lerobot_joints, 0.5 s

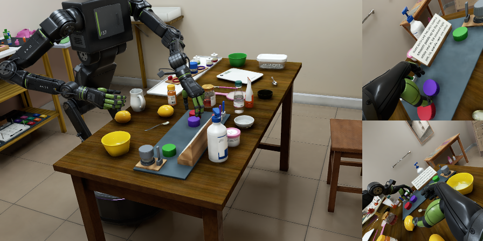R joints -36 52 0 124 36 0 86, 378 -225 913, 41 88 -26, 90 -43 -1, 66, tips 15 6 125, 21 87 125, 4 87 125, -12 88 122, -27 86 110. L joints 61 -1 -67 52 30 -59 40, 628 -48 830, -1 1 -100, -97 24 2, 66, tips 15 -6 125, 24 -87 125, 6 -87 125, -10 -40 66, -21 -39 60. Torso joints 439. Base. Camera 1586 -1137 1514, -61 65 -45, 75 65 -9
{"right_j1.pos": -35.7, "right_j2.pos": 51.9, "right_j3.pos": -0.3, "right_j4.pos": 124.0, "right_j5.pos": 36.3, "right_j6.pos": -0.3, "right_j7.pos": 85.6, "right_grip.pos": 69, "right_thumb_x.pos": 15.0, "right_thumb_y.pos": 5.8, "right_thumb_z.pos": 124.5, "right_index_x.pos": 21.3, "right_index_y.pos": 87.1, "right_index_z.pos": 125.2, "right_middle_x.pos": 4.1, "right_middle_y.pos": 87.1, "right_middle_z.pos": 125.4, "right_ring_x.pos": -12.5, "right_ring_y.pos": 87.9, "right_ring_z.pos": 121.7, "right_little_x.pos": -26.7, "right_little_y.pos": 85.9, "right_little_z.pos": 110.1, "left_j1.pos": 60.5, "left_j2.pos": -1.1, "left_j3.pos": -66.6, "left_j4.pos": 51.6, "left_j5.pos": 30.3, "left_j6.pos": -59.1, "left_j7.pos": 39.9, "left_grip.pos": 69, "left_thumb_x.pos": 14.9, "left_thumb_y.pos": -6.1, "left_thumb_z.pos": 124.7, "left_index_x.pos": 23.7, "left_index_y.pos": -87.0, "left_index_z.pos": 125.4, "left_middle_x.pos": 6.5, "left_middle_y.pos": -87.1, "left_middle_z.pos": 125.3, "left_ring_x.pos": -9.6, "left_ring_y.pos": -40.3, "left_ring_z.pos": 65.8, "left_little_x.pos": -21.3, "left_little_y.pos": -39.1, "left_little_z.pos": 59.5, "t1.pos": 438.6, "forward.pos": 0.0, "left.pos": 0.0, "turn_left.pos": 0.0}

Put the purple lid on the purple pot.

{"right_j1.pos": -35.6, "right_j2.pos": 52.0, "right_j3.pos": -0.3, "right_j4.pos": 123.9, "right_j5.pos": 36.3, "right_j6.pos": -0.2, "right_j7.pos": 85.6, "right_grip.pos": 69, "right_thumb_x.pos": 15.1, "right_thumb_y.pos": 5.9, "right_thumb_z.pos": 124.5, "right_index_x.pos": 21.2, "right_index_y.pos": 86.8, "right_index_z.pos": 125.2, "right_middle_x.pos": 4.1, "right_middle_y.pos": 87.3, "right_middle_z.pos": 125.4, "right_ring_x.pos": -12.4, "right_ring_y.pos": 87.4, "right_ring_z.pos": 121.7, "right_little_x.pos": -27.5, "right_little_y.pos": 89.5, "right_little_z.pos": 108.7, "left_j1.pos": 59.9, "left_j2.pos": -1.6, "left_j3.pos": -66.7, "left_j4.pos": 50.0, "left_j5.pos": 29.7, "left_j6.pos": -57.3, "left_j7.pos": 39.8, "left_grip.pos": 69, "left_thumb_x.pos": 14.7, "left_thumb_y.pos": -5.8, "left_thumb_z.pos": 124.7, "left_index_x.pos": 23.7, "left_index_y.pos": -87.1, "left_index_z.pos": 125.3, "left_middle_x.pos": 6.4, "left_middle_y.pos": -87.2, "left_middle_z.pos": 125.3, "left_ring_x.pos": -9.6, "left_ring_y.pos": -40.3, "left_ring_z.pos": 65.3, "left_little_x.pos": -21.1, "left_little_y.pos": -39.1, "left_little_z.pos": 59.6, "t1.pos": 438.7, "forward.pos": 0.0, "left.pos": 0.0, "turn_left.pos": 0.0}
